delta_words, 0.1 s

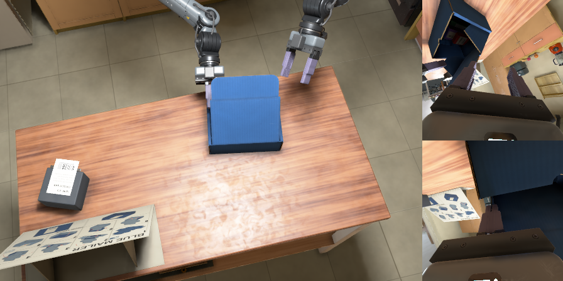R -29 1229 642, 3 28 -96, 100 -2 3, 2. L 223 1089 661, -28 59 -76, 62 -50 -61, 70. Base. Camera 1343, -2 92 39, 100 2 0

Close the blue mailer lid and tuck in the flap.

R near 1 tipaway 0 close 2 L left 27 up 23 near 12 tipaway 1 cw 11 tipright 7 B500500500
